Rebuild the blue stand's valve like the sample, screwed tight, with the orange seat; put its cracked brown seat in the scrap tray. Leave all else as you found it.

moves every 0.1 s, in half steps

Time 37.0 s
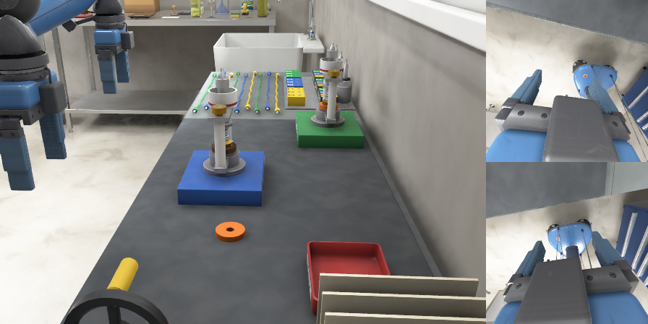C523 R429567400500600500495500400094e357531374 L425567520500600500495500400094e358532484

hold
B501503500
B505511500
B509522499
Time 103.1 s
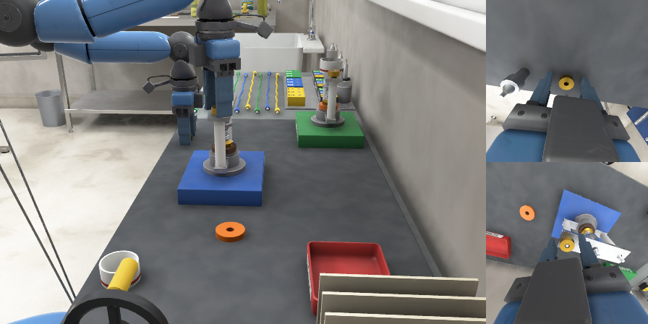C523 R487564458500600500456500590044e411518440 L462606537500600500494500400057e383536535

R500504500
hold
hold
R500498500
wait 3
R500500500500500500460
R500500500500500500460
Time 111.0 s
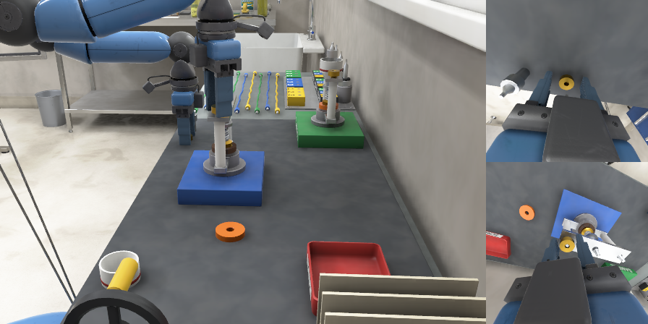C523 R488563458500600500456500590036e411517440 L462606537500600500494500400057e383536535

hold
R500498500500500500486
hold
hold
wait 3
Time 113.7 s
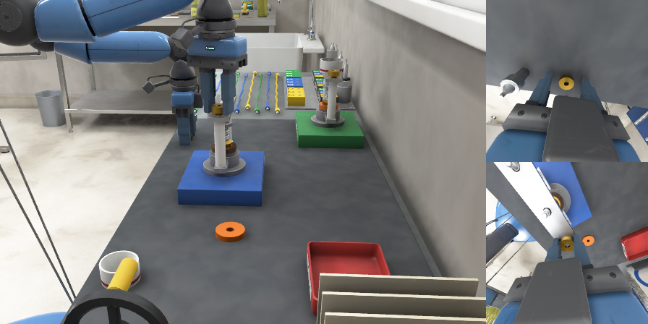C523 R488563458500600500596500471027e411517441 L462606537500600500494500400057e383536535

R500500500500384500500
R500500500500382500500
R498500501500382500500
R498500501500384500500
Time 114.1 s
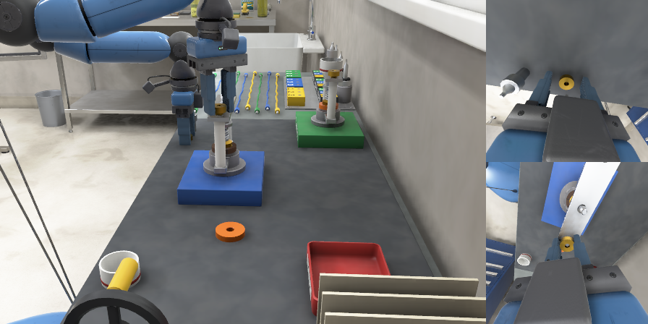C523 R488563458500600500582500557027e411517441 L462606537500600500494500400057e383536535

R498500501500384500500
R498500501500384500500
R500500500500392500500
R500500500500434500500
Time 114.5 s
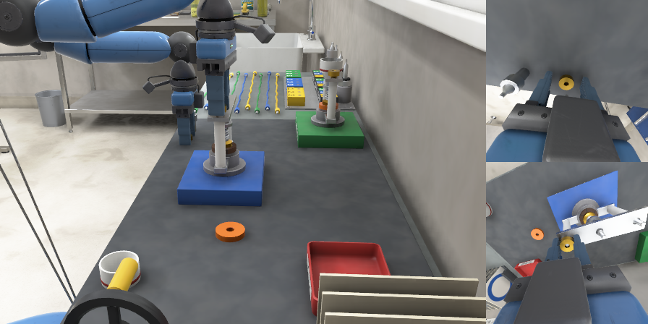C523 R488563458500600500510500600027e411517441 L462606537500600500494500400057e383536535

R500500500500478500500
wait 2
R498500501500500500510
R498500501500500500509
hold
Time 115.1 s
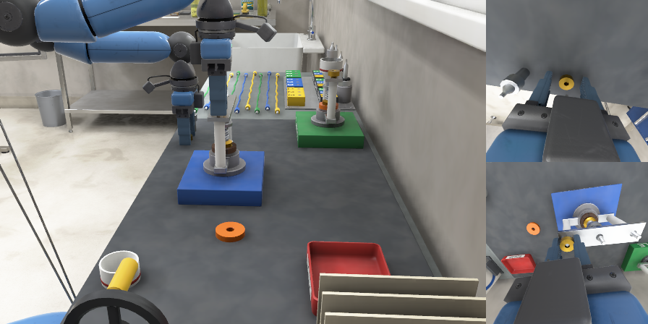C523 R488563458500600500500500600027e411517441 L462606537500600500494500400057e383536535

hold
hold
hold
R502500499500508500500
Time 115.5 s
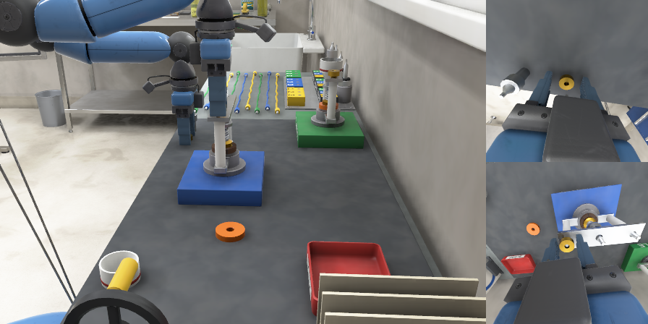C523 R488563458500600500500500600036e411517441 L462606537500600500494500400057e383536535

R502500499500550500500
R500498500500594500500
R500498500500612500500
R500500500500616500500
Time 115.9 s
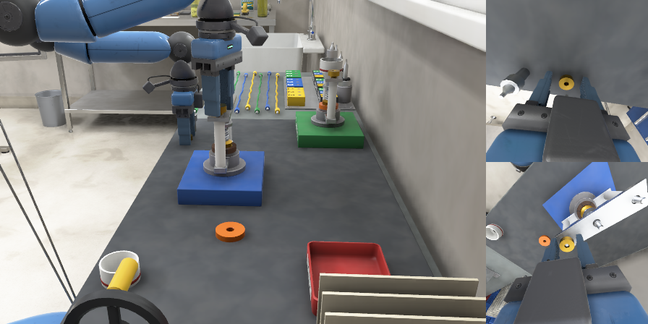C523 R488563458500600500556500583036e411517441 L462606537500600500494500400057e383536535

R499500498500616500500
R497498499500616500500
R500498500500616500500
R500500500500616500500
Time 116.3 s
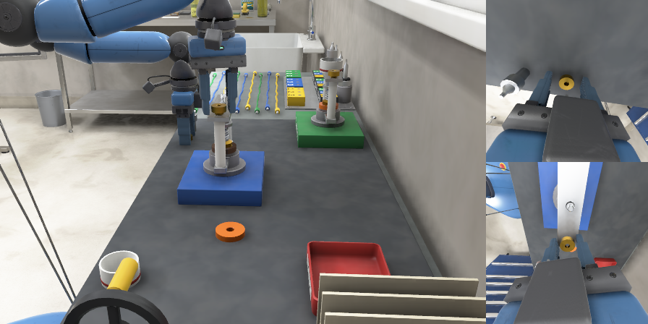C523 R488563458500600500600500508036e411517441 L462606537500600500494500400057e383536535

R500500500500616500500
R498500501500616500500
R500498500501616502500
R500498500501616502500
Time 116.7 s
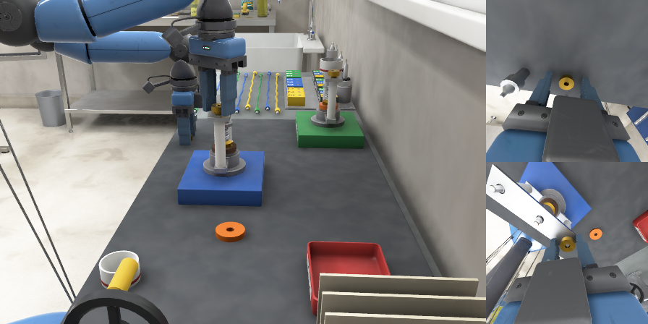C523 R488563458500600500568500427036e411517441 L462606537500600500494500400057e383536535

R500500500500616500500
R498500501500618500500
R500500500500616500500
R500500500500616500500
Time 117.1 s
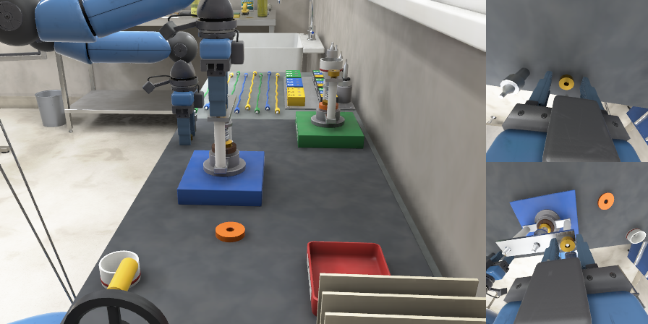C523 R488563458500600500485500401036e411517441 L462606537500600500494500400057e383536535

R500498500500616500500
R499498498500616500500
R499500498500616500500
R498500501500616500500
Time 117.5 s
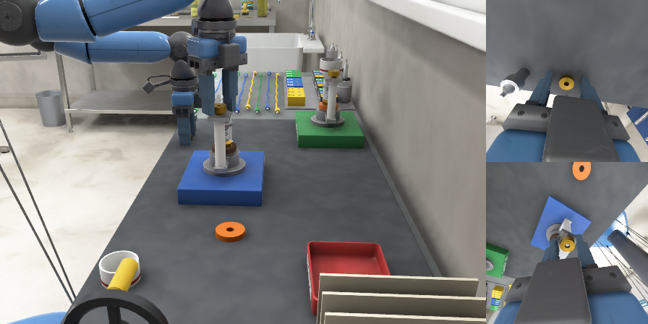C523 R488563458500600500413500450036e411517441 L462606537500600500494500400057e383536535

R498500501500616500500
R500500500500616500500
R500500500500616500500
R500498500500616500500
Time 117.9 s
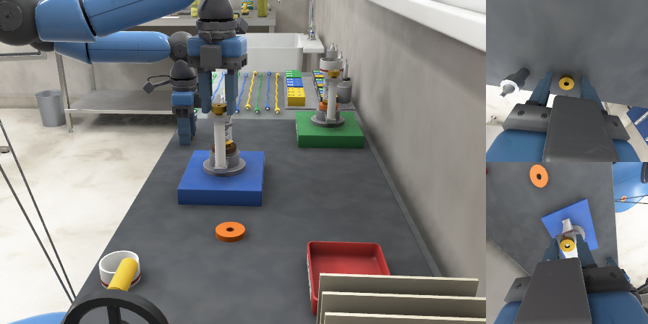C523 R488563458500600500407500536036e411517441 L462606537500600500494500400057e383536535

R500498500500616500500
R500498500500608500500
R500500500500566500500
R500500500500522500500
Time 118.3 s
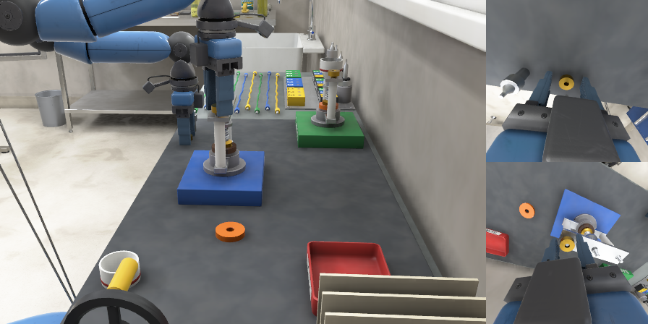C523 R488563458500600500455500589036e411517441 L462606537500600500494500400057e383536535

hold
hold
R498500501499500498486
hold
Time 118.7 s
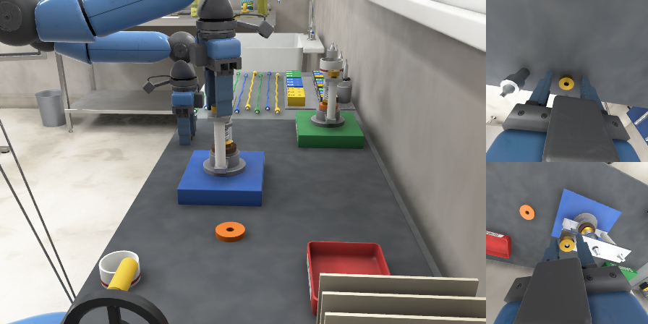C523 R488563458500600500457500590036e411517441 L462606537500600500494500400057e383536535

hold
R499498498
R500498500501500502491
hold
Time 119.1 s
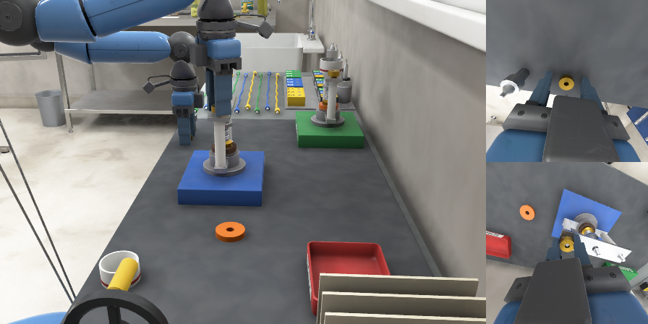C523 R488563458500600500457500590027e411517441 L462606537500600500494500400057e383536535

R500498500500492500500
R500496500500450500500
R500494500500406500500
R500494500500386500500
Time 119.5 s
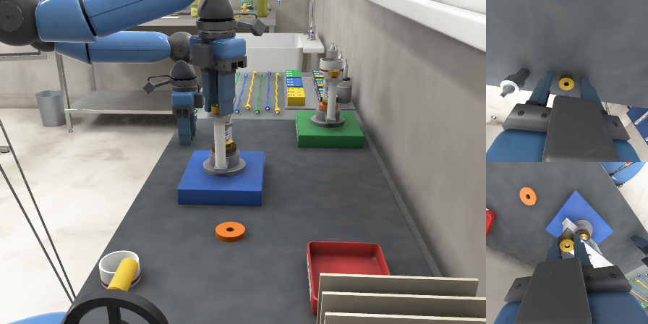C523 R488563458500600500419500559027e411517441 L462606537500600500494500400057e383536535

R500494500500384500500
R500494500500384500500
R500494500500384500500
R500494500500384500500
